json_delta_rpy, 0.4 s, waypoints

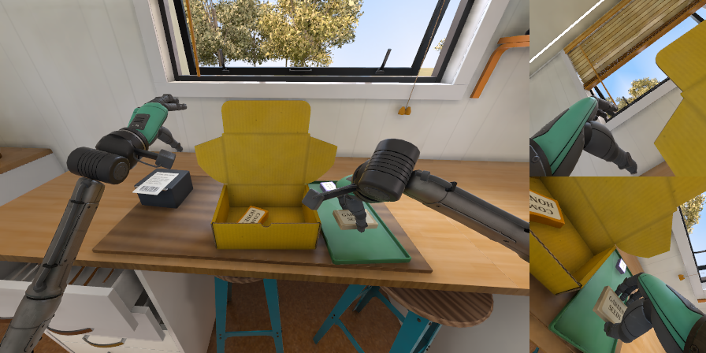R 495 -204 95, 7 -34 -94, 100 8 4, 49, tips 15 14 124, 21 78 126, 4 77 125, -13 71 121, -28 74 110. L 662 222 250, 87 -15 -47, -46 7 -88, 96, tips 15 8 124, 21 -102 125, 4 -103 125, -13 -103 122, -27 -99 105. Base. Head 0 22. Camera 159 0 400, 86 0 -51, 0 -100 0

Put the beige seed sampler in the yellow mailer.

{"right": {"position": {"x": 17.8, "y": 46.9, "z": 42.0}, "rotation": {"roll": 0.2, "pitch": 0.1, "yaw": 25.9}, "grip": 0.35, "thumb": {"thumb_x": -0.2, "thumb_y": 10.4, "thumb_z": -1.1}, "index": {"index_x": -0.1, "index_y": -5.5, "index_z": -0.5}, "middle": {"middle_x": 0.1, "middle_y": -5.4, "middle_z": -1.0}, "ring": {"ring_x": 0.0, "ring_y": -0.1, "ring_z": 0.0}, "little": {"little_x": 0.0, "little_y": -0.2, "little_z": 0.0}}, "left": {"position": {"x": 0.0, "y": -0.3, "z": 0.1}, "thumb": {"thumb_x": 0.1, "thumb_y": 0.4, "thumb_z": 0.2}, "index": {"index_x": -0.1, "index_y": -0.2, "index_z": 0.1}, "ring": {"ring_x": -0.1, "ring_y": 0.0, "ring_z": 0.0}, "little": {"little_x": -0.8, "little_y": -3.1, "little_z": -1.7}}, "base": {"forward": 0.1, "left": 0.2, "turn_left": 0.0}, "head": {"pan": -0.1, "tilt": 0.1}}
